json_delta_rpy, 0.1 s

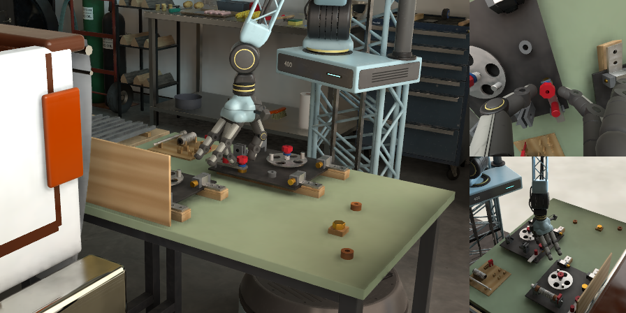R 506 131 73, 0 0 -100, 100 -3 0, 40, tips 0 -33 176, 30 123 158, 0 30 178, -30 125 157. Base. Camera 1646 1548 674, -59 -75 -32, -79 61 2

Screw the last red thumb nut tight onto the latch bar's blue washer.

{"arm": {"position": {"x": 0.5, "y": 0.4, "z": -0.3}, "rotation": {"roll": 0.0, "pitch": 0.0, "yaw": 10.8}}}
